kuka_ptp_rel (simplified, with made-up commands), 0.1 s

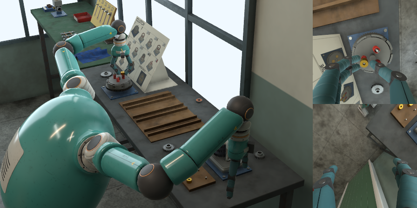R joints 156 109 -99 94 107 -113 -31, 430 -475 225, 0 1 -100, 65 76 1, 126, tips 0 -75 146, 12 74 147, -12 74 147. L joints 141 123 -104 85 -81 98 161, 375 631 107, 0 0 -100, -99 16 0, 22, tips 0 20 146, 12 -19 147, -12 -19 147. Torso joints 330. Base. Camera -108 -1412 1070, 27 83 -49, 94 -33 -4

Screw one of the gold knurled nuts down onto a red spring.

L: PTP_REL {A1 -0.03, A2 -0.01, A3 0.01, A4 -0.02, A5 0.02, A6 -0.01, A7 -0.40}
L: GRIP(15.1)
L: SET_thumb({thumb_x 0.0, thumb_y -5.0, thumb_z 0.0})
L: SET_index({index_x 0.0, index_y 5.1, index_z 0.0})
L: SET_middle({middle_x 0.0, middle_y 6.1, middle_z 0.0})
